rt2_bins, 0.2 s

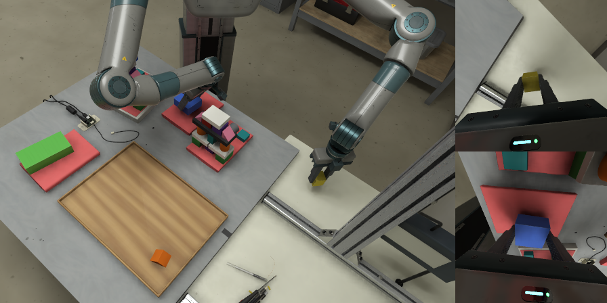R 213 -128 61, -33 -24 -91, 58 -81 0, 77. L 632 272 66, 1 0 -100, 5 100 0, 38. Base. Camera 1087 -263 1015, -53 21 -82, 21 97 11

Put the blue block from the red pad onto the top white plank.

0 129 128 156 128 128 128 121 128 128 128 128 128 128 255 128 128 128
